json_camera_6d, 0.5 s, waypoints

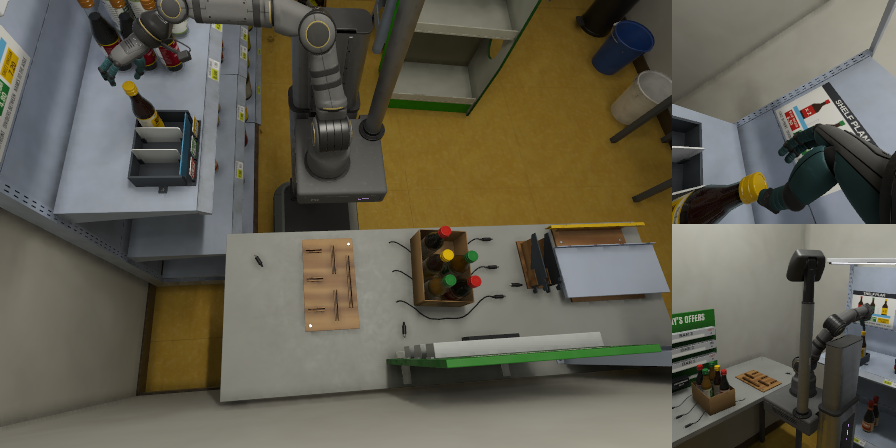R -508 -351 867, -50 35 79, -65 45 -61, 46, tips 13 10 104, 18 69 106, 4 68 105. Base. Camera 1098, 9 -35 -93
{"arm": {"position": [-0.508, -0.351, 0.867], "rotation": [0.564, 0.826, -0.001, -0.654, 0.446, -0.612], "gripper": 0.046, "thumb": [0.013, 0.010, 0.104], "index": [0.018, 0.069, 0.106], "middle": [0.004, 0.068, 0.105]}, "base": [0.000, 0.000, 0.000]}

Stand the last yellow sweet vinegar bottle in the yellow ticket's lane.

{"arm": {"position": [-0.406, -0.197, 0.817], "rotation": [0.893, 0.412, 0.180, -0.197, 0.719, -0.667], "gripper": 0.046, "thumb": [0.013, 0.010, 0.104], "index": [0.018, 0.069, 0.106], "middle": [0.004, 0.068, 0.105]}, "base": [0.000, 0.000, 0.000]}
